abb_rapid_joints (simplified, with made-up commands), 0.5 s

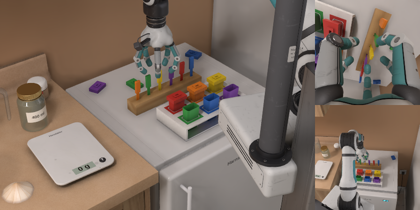R joints -27 38 94 1 49 40, 570 258 143, -2 0 -100, 97 -24 -2, 65, tips 0 -41 146, 41 -13 146, 24 33 146, -24 33 146, -41 -13 147. Torso joints 769. Base. Camera -811 638 1001, 79 -22 -57, -27 -96 -1
MoveAbsJ [-26.6,38.2,94.1,0.5,48.8,39.9], v10, fine, tool0;
g_MoveTo 65.4;
Set_thumb [0.0,-41.4,146.2];
Set_index [40.9,-13.0,146.2];
Set_middle [23.6,32.7,146.2];
Set_ring [-23.7,32.7,146.4];
Set_little [-41.4,-13.4,146.6];
Set_torso [769.2];
Set_base [0.0,0.0,0.0];

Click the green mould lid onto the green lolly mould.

MoveAbsJ [-25.4,55.7,65.9,0.4,58.6,77.6], v300, fine, tool0;
g_MoveTo 65.5;
Set_thumb [0.0,-40.9,146.1];
Set_index [39.3,-12.9,146.2];
Set_middle [23.3,32.8,145.9];
Set_ring [-23.8,32.6,146.5];
Set_little [-38.9,-12.4,146.7];
Set_base [-0.1,0.0,0.0];
